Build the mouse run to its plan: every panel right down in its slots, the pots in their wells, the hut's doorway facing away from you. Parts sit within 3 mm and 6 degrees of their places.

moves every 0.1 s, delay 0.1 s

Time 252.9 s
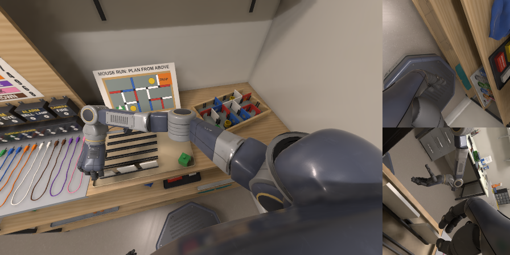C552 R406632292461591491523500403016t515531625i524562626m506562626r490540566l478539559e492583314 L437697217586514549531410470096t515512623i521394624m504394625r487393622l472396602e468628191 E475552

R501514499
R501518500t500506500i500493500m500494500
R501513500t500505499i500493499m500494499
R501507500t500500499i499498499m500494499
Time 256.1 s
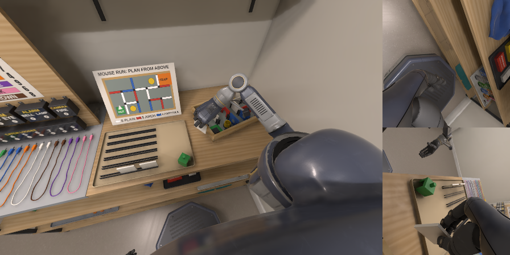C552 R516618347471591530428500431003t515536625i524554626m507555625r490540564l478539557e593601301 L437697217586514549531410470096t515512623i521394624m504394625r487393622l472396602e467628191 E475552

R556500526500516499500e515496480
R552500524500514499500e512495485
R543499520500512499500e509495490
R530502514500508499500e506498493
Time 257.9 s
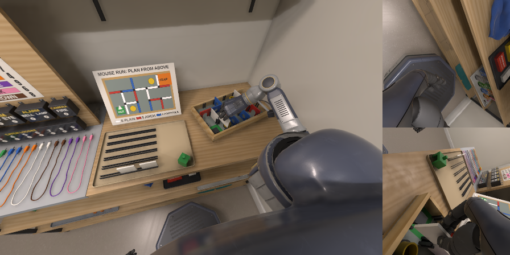C552 R542624360481591536412500452003t515536625i524554626m507555625r490540564l478539557e598602292 L437697217586514549531410470096t515512623i521394624m504394625r487393622l472396602e467628191 E475552

R498499501495502499500
R496499502492504499500
R497501502494503499500
R498502500
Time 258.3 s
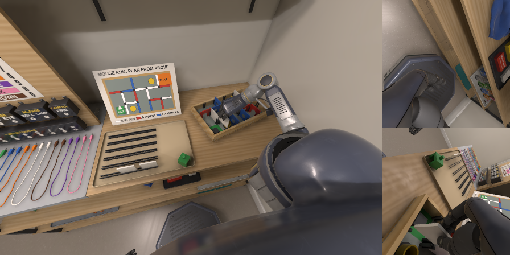C552 R541625361483594529411498455003t515536625i524554626m507555625r490540564l478539557e598600295 L437697217586514549531410470096t515512623i521394624m504394625r487393622l472396602e467628190 E475552

R499503499499500499500
R500503499
R500502500
R499501500501500501500
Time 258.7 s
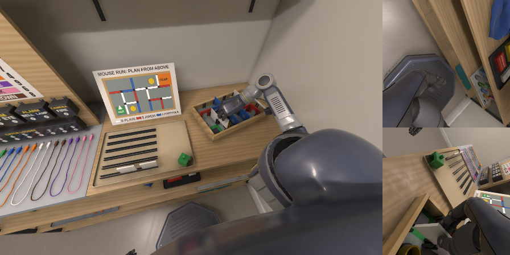C552 R541626361484595528411498455003t515536625i524554626m507555625r490540564l478539557e597600295 L437697217586514549531410470096t515512623i521394624m504394625r487393622l472396602e467628191 E475552

R499501499503500501500
R500501498504501502500
R501502497503500502500
R501504497503500501500
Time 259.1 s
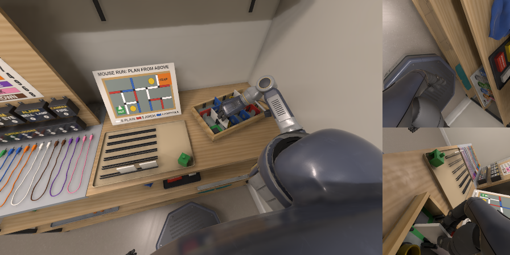C552 R541627361481593532411498455003t515536625i524554626m507555625r490540564l478539557e597603293 L437697217586514549531410470096t515512623i521394624m504394625r487393622l472396602e467628191 E475552

R500507497503500501500
R500509497502500501500
R500510497502500501500e500504493
R501511498
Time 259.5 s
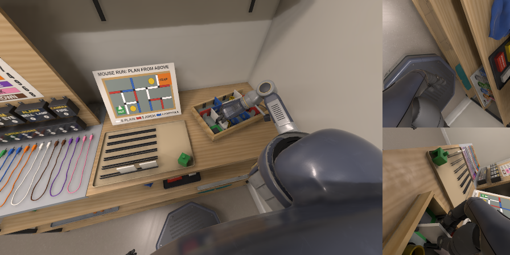C552 R541631360480591535411498455003t515536625i524554626m507555625r490540564l478539557e596605289 L437697217586514549531410470096t515512623i521394624m504394625r487393622l472396602e467628191 E475552

R501511498
R500510499
R500507499
R500504499
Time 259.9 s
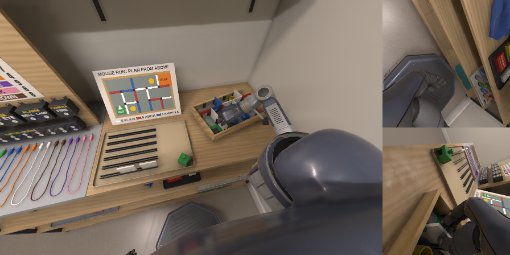C552 R542635360480591536411498455003t515536625i524554626m507555625r490540564l478539557e596607287 L437697217586514549531410470096t515512623i521394624m504394625r487393622l472396602e467628191 E475552

R500502499
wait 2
Rt500503499i500499500
Rt500501500m500499500
Rt500499500i500501500m500501500
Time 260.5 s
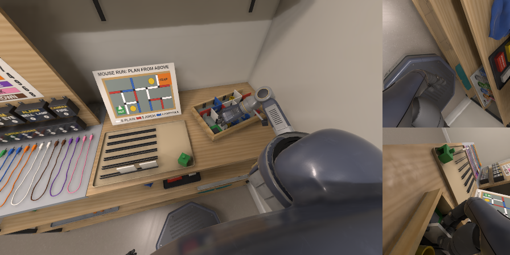C552 R542636360480591536411498455004t515536625i524554626m507555625r490540564l478539557e595607287 L437697217586514549531410470096t515512623i521394624m504394625r487393622l472396602e467628191 E475552

Rt500498500i500502500m500502500
Rt500497500i500504500m500504500
Rt500495500i500505500m500505500
Rt500496500i500507500m500505500r500500501l500500501
Rt500498500r500500502l500500502
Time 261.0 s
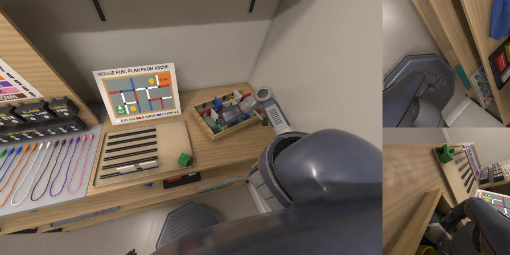C552 R542636360480591536411498455014t515531625i524560626m507561625r490540564l478539557e595607287 L437697217586514549531410470096t515512623i521394624m504394625r487393622l472396602e467628191 E475552

Ri500502499
hold
R499498499
R499491499
R499483499
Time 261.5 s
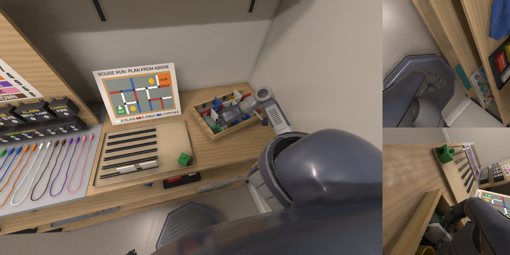C552 R542635360480591536411498455017t515531625i524562625m507562625r490540566l478539559e596607288 L437697217586514549531410470096t515512623i521394624m504394625r487393622l472396602e467628191 E475552

R499478499500499500500
R496478497500498500500
R485486490500494499500
R473495483499489498500e499496509
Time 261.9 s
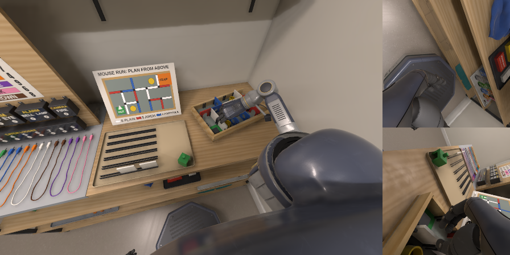C552 R540627359479591535412498453017t515530625i524562625m507562625r490540566l478539559e596604291 L437697217586514549531410470096t515512623i521394624m504394625r487393622l472396602e467628191 E475552

R459499475499483497500e495497515
R450500469499479497500e490498521
R446500466498477497500e485497527
R445499466498477496500e481495532
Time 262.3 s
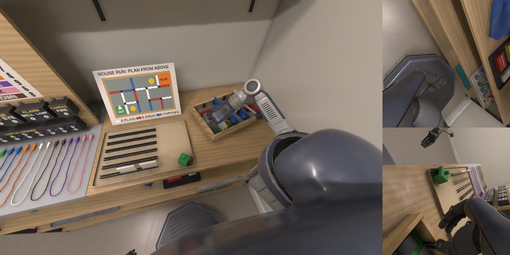C552 R522626347475593527428501431017t515531625i524562625m507562625r490540566l478539559e592603299 L437696217586514549531410470096t515512623i521394624m504394625r487393622l472396602e467628191 E475552

R445499467499477496500e476494536
R445499467499477497500e470492538
R445499466499477497500e463492538
R445499466498477497500e455491538
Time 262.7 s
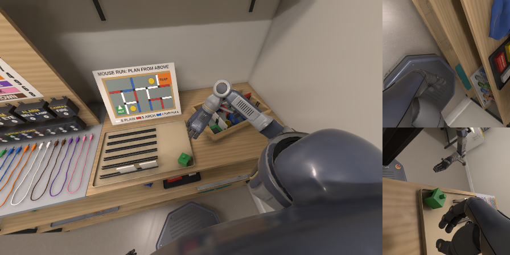C552 R497626332473595516456503410017t515531625i524562625m507562625r490540566l478539559e579599316 L437697217586514549531410470096t515512623i521394624m504394625r487393622l472396602e467628190 E475552

R445499466498477497500e448489536
R445499467499477497500e441487532
R445499466499477497500e435486526
R446500466499477497500e431487518
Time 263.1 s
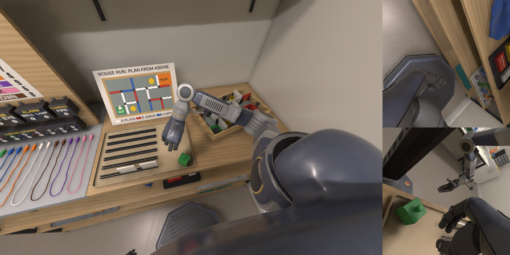C552 R474626317475597505490502400017t515531625i524562625m507562625r490540566l478539559e553594330 L437697217586514549531410471096t515512623i521394624m504394625r487393622l472396602e467628190 E475552

R451504469499479497500e434489508
R458509474499483498500e442492500
R473511482499488499500e462497497
R487511490500494500500e481500497
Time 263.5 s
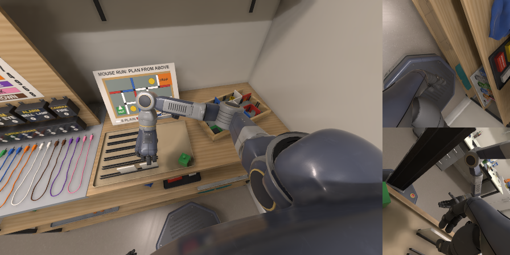C552 R454630304480598496520500402017t515531625i524562625m507562625r490540566l478539559e529590331 L437697217586514549531410470096t515512623i521394624m504394625r487393622l472396602e468628191 E475552

R496506496500498501500
hold
hold
hold
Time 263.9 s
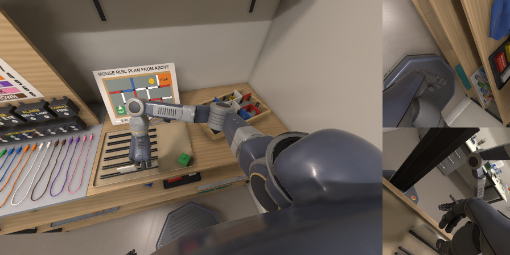C552 R452632302480598495523500403017t515531625i524562625m507562625r490540566l478539559e527590330 L437697217586514549531410470096t515512623i521394624m504394625r487393622l472396602e467628190 E475552

hold
hold
R502500500
hold
hold
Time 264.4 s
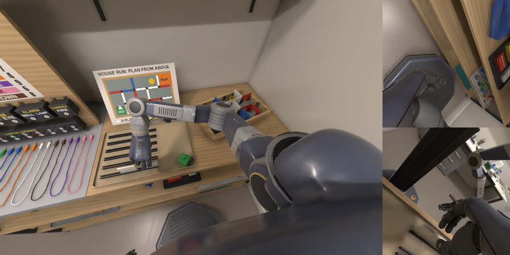C552 R452632303479598495523500403017t515531625i524562625m507562625r490540566l478539559e527590330 L437697217586514549531410470096t515512623i521394624m504394625r487393622l472396602e467628191 E475552

hold
R501509499t500507499i500496500m500495500
R502518500
R502518500t500506500i500496500m500495500
R501511500t500504500i500496500m500495500
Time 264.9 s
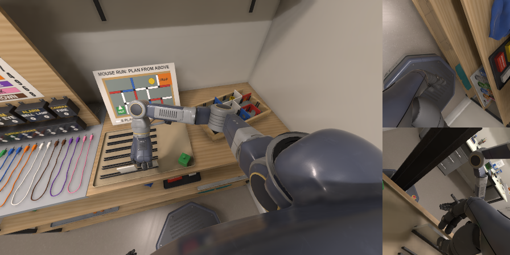C552 R452637303480598495523500403007t515536624i524559625m507558625r490540566l478539559e528593329 L437697217586514549531410470096t515512623i521394624m504394625r487393622l472396602e467628191 E475552

R501505499t500504500i500496500m500495500
Rt501500500i499495500m500499500
Rt501502499i499500500m500498499
R501499500t501503499r500500499l501500499
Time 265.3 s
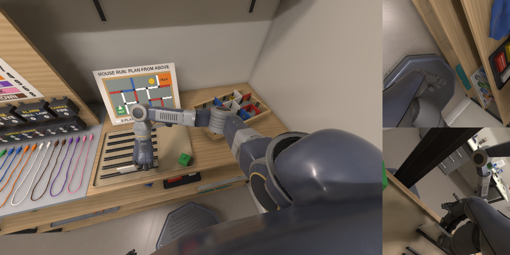C552 R452639303479598495523500403004t515536625i524555626m507555626r490540566l478539559e528594329 L437697217586514549531410470096t515512623i521394624m504394625r487393622l472396602e467628191 E475552

R500492500
R500482500r500501498
R501468499t500503499i500499499l500500499e497484507
R502457499
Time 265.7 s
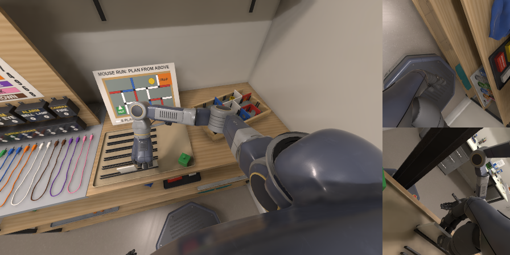C552 R452634303480598495523500403004t515537625i523557626m507555626r490540564l479539558e527590330 L437697217586514549531410470096t515512623i521394624m504394625r487393622l472396602e467628190 E475552

R507460503500503500500
R514472507500507500500
R526485515500513500500
R537494523500520500500e550507501
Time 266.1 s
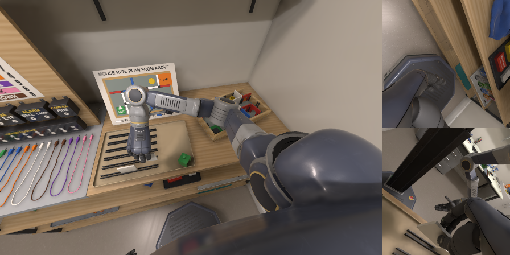C552 R456619305479598497515500401004t515537624i524556625m507555626r490541564l479539558e535587333 L437697217586514549531410470096t515512623i521394624m504394625r487393622l472396602e467628191 E475552

R544499527499524500500e560509496
R548500529499525500500e561511489
R548500529500526500500e559512483
R547499529500526500500e554511478
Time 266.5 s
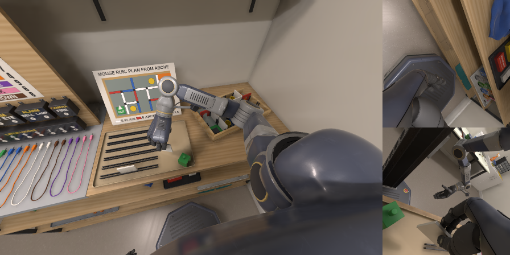C552 R475618318479598504479500402004t515537624i524556625m507555626r490541564l479539558e561592329 L437697217586514549531410470096t515512623i521394624m504394625r487393622l472396602e467628190 E475552

R547500530500526499500e549509475
R547500530500526499500e544507473
R546500529500526499500e539506471
R546499529500526500500e534505470
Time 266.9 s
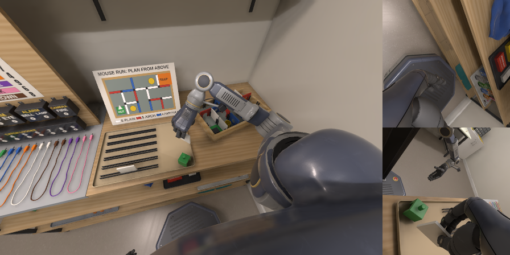C552 R498618334483598513438500421004t515537624i524556625m507555626r490541564l479539558e581596317 L437697217586514549531410470096t515512623i521394624m504394625r487393622l472396602e467628190 E475552

R546499529500526500500e530505470
R546499530500526499500e525503473
R546499530500526499500e521502475
R546500530500526499500e518501476
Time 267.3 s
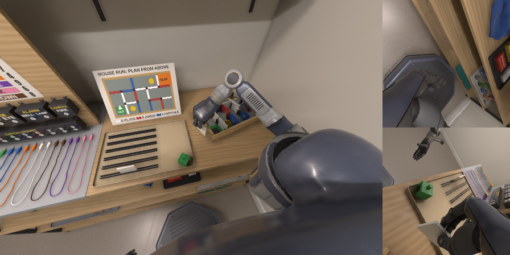C552 R516618347489598517415499448004t515537624i524556625m507555626r490541564l479539558e593597305 L437697217586514549531410470096t515512623i521394624m504394625r487393622l472396602e467628191 E475552

R546500529501526500500e515500478
R546499530501526500500e513500481
R546499530500526499500e510499485
R546499530500526499500e508497489
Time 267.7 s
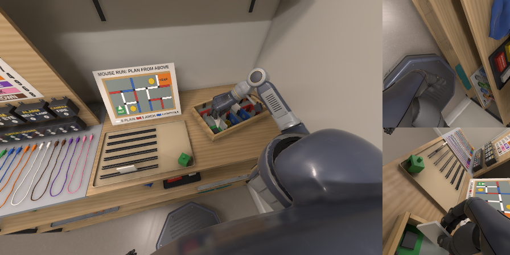C552 R536618361496598520401499485004t515537624i524556625m507555626r490541564l479539558e598597297 L437697217586514549531410470096t515512623i521394624m504394625r487393622l472396602e467628191 E475552

R546499530501526499500e508496490
R546499530501526500500e507495493
R546499530500526500500e505495496
R546499530500526499500e504494500
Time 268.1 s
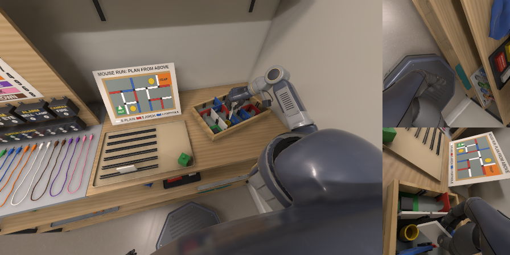C552 R557618375504598520403499525004t515537624i524556625m507555626r490541564l479539558e601595294 L437697217586514549531410470096t515512623i521394624m504394625r487393622l472396602e467628191 E475552

R545499530501526499500e503493502
R544499531501526500500e503491504
R545499531501526500500
R545498530501526499500
